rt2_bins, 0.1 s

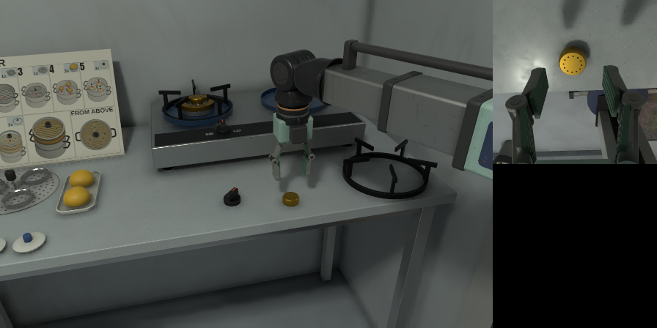R 652 287 76, 0 -1 -100, 0 -100 1, 56. Camera -70 530 531, 85 -17 -50, -21 -98 -3

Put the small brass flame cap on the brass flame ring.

0 128 128 128 128 128 128 107
